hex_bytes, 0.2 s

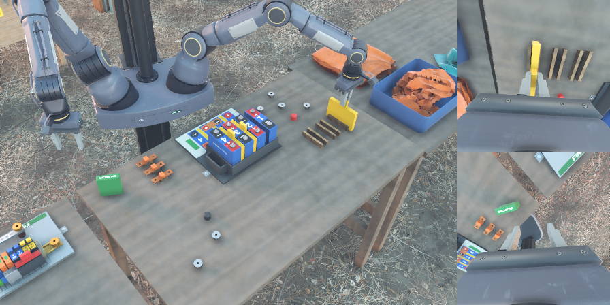R -499 997 987, 0 100 0, -100 0 -1, 57. L 447 1101 1330, 0 100 0, -76 0 -65, 11. Base. Camera 1213, 0 72 69, 100 0 0

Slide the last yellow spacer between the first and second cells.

8007FC7FF8008008007BB7EE82068F800800800FFC800800800
